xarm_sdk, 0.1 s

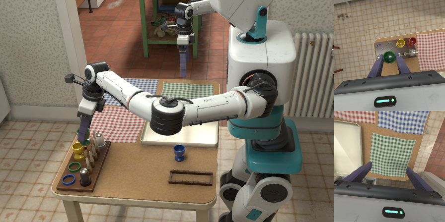R 331 -298 169, 0 0 -100, 0 -100 0, 128. L 627 237 194, 34 0 -94, 2 -100 1, 42. Base. Camera 157 1235 1017, 14 -80 -58, -99 -14 -5
right.set_servo_cartesian([331.2, -297.7, 169.3, 179.9, 0.0, 0.0])
right.set_gripper_position(850)
left.set_servo_cartesian([626.8, 237.4, 194.2, 179.7, -19.6, 1.0])
left.set_gripper_position(282)
base.move(0.0, 0.0, 0.0)

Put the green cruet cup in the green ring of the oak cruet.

right.set_servo_cartesian([331.1, -297.9, 169.3, 180.0, 0.0, 0.0])
left.set_servo_cartesian([665.2, 235.2, 192.2, 179.8, -20.2, 1.0])
left.set_gripper_position(255)
